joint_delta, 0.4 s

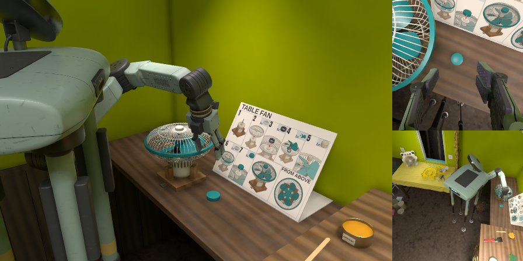R joints 29 114 76 114 80 98 -105, 276 -458 208, 25 -19 -95, -64 -77 -2, 66. Torso joints 618. Base. Camera -662 -309 664, 92 -11 -38, -12 -99 -2

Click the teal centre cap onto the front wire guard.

R507442579561595456432500 B500500500
